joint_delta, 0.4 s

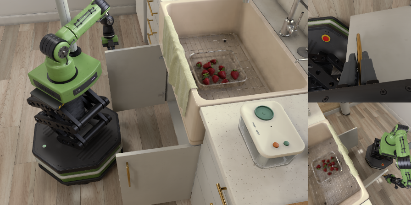R joints -88 77 41 77 60 30 112, -27 410 554, 22 -18 -96, 64 77 0, 12. Torso joints 22. Camera 1032 -670 1779, -38 55 -74, 82 57 1

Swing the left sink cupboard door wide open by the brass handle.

R509503510506489486514542
